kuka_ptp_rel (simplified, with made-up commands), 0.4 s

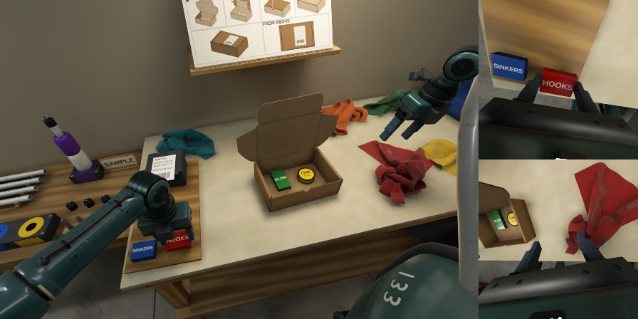R joints 114 61 -107 98 108 -80 32, 486 -291 178, 13 21 -97, 6 -98 -21, 70. L joints 102 76 -110 115 89 -81 37, 391 353 57, 1 -1 -100, -4 -100 1, 63. Torso joints 322. Base. Camera 83 212 600, 71 -9 -70, -20 -98 -7

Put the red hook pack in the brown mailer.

R: PTP_REL {A1 -0.20, A2 -0.07, A3 -0.10, A4 0.02, A5 -0.12, A6 0.24, A7 0.03}
L: PTP_REL {A1 3.52, A2 -13.28, A3 3.72, A4 -0.69, A5 6.77, A6 -3.41, A7 13.29}
L: GRIP(56.2)
SET_torso({t1 1.9})
